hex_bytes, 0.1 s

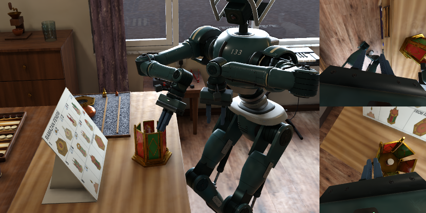R -17 721 1357, -42 82 -38, -67 -1 74, 7. L 187 683 1331, 0 100 0, -94 0 33, 40. Base. Camera 880, -1 42 91, 100 3 0

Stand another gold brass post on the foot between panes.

800800800800800800D1C800800800800800800A28800800800
